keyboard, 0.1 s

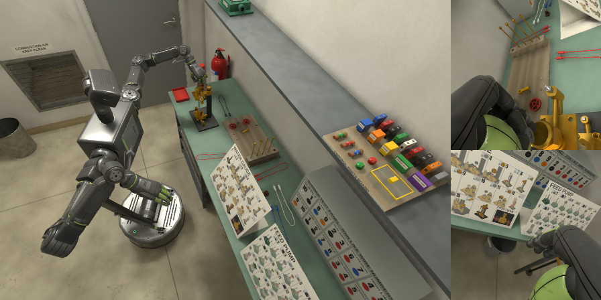R -251 908 437, -1 100 0, 100 1 -7, 96, tips 15 -12 123, 21 106 124, 4 106 125, -13 107 122, -28 104 102. L -136 970 1250, 3 100 0, -78 2 63, 0, tips 24 -47 81, 18 -49 125, 6 -44 78, -10 -40 67, -23 -38 64. Base. Camera 2114, 3 80 60, 100 -4 0

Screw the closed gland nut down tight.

L> a1 r3 w1 thumb -1 2 -1 index 0 1 0 little 0 -1 -2
